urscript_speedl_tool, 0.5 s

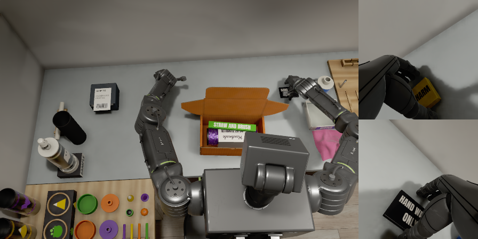R 451 1311 747, 0 100 0, -3 0 100, 76, tips 13 -6 104, 18 81 107, 3 85 106, -10 85 102, -23 85 88. L -128 1311 803, 0 100 -1, 35 -1 -94, 68, tips 12 1 105, 17 -79 105, 3 -79 106, -10 -80 102, -23 -79 90. Base. Camera 2113, -4 91 42, 100 5 0

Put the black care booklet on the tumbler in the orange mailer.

speedl(in_tool([0.000, 0.000, 0.006, 0.00, 0.00, 0.00]), a=5) # right
rq_move(10) # right
set_thumb([0.000, 0.000, 0.000]) # right
set_index([0.000, 0.006, -0.002]) # right
set_middle([0.000, 0.000, 0.000]) # right
set_ring([0.000, 0.000, 0.000]) # right
set_little([0.000, 0.000, 0.000]) # right
speedl(in_tool([0.000, 0.000, 0.006, 0.00, 0.00, 0.00]), a=5) # left
rq_move(41) # left
set_thumb([0.000, 0.000, 0.000]) # left
set_index([0.000, 0.000, 0.000]) # left
set_middle([0.000, 0.000, 0.000]) # left
set_ring([0.000, 0.000, 0.000]) # left
set_little([0.000, 0.000, 0.000]) # left
set_base([0.000, 0.000, 0.000])
